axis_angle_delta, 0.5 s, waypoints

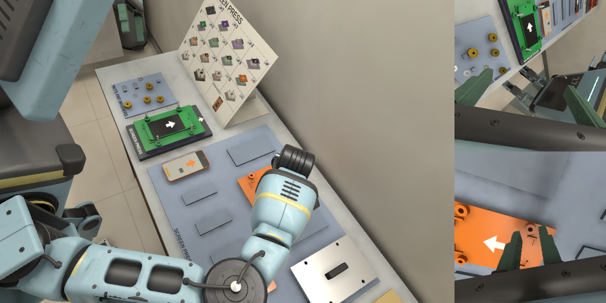R 574 -354 895, 0 0 -100, -93 -38 0, 27. L 485 263 1069, -30 -69 -66, -50 -48 72, 110. Base. Camera 219 -501 1631, 39 39 -83, 81 -58 10

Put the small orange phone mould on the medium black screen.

right position: 0.0 0.1 -2.3; rotation: 0.94 -0.34 -0.03 0.1
left position: 0.0 0.0 0.0
base: 0.0 0.0 0.0
